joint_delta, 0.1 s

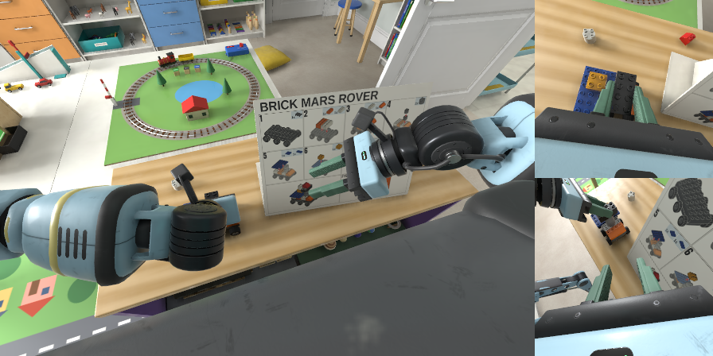R joints 90 81 -75 141 -94 39 -9, 379 -188 185, 30 67 -68, 91 -42 -1, 41. L joints 105 19 -103 126 -147 96 108, 438 29 110, 65 -3 -76, -4 -100 0, 30. Torso joints 409. Base. Camera 180 -22 544, 54 -17 -82, -30 -95 0

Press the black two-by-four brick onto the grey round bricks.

R501500500500501501500500 L499503503499505495498511 B500500500
